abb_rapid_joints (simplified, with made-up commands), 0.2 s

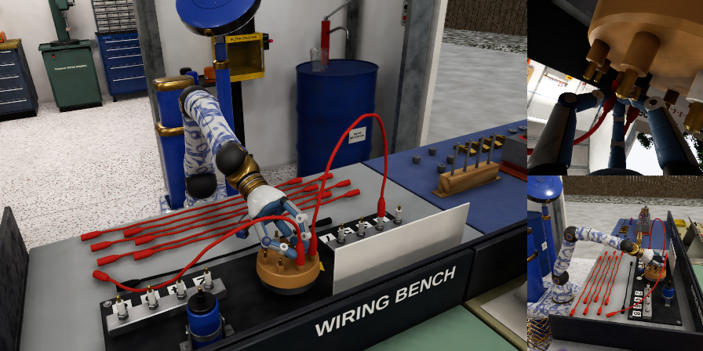R joints 9 15 6 90 44 17 -138, 723 15 125, 88 17 -44, -18 98 3, 8, tips 0 -16 145, 6 9 144, -3 9 142. Torso joints 267. Base. Camera 1258 -283 592, -82 36 -45, 42 91 -4
MoveAbsJ [8.6,14.9,6.0,89.9,43.6,17.1,-138.2], v10, fine, tool0;
g_MoveTo 8.3;
Set_thumb [0.0,-15.5,144.7];
Set_index [6.1,9.0,144.4];
Set_middle [-3.4,9.5,141.7];
Set_torso [267.2];
Set_base [0.0,0.0,0.0];

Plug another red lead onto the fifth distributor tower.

MoveAbsJ [7.1,15.2,4.3,88.9,41.2,18.7,-135.3], v40, fine, tool0;
g_MoveTo 22.6;
Set_thumb [1.0,11.8,127.4];
Set_index [-20.9,-12.3,116.6];
Set_middle [19.1,-10.8,119.6];
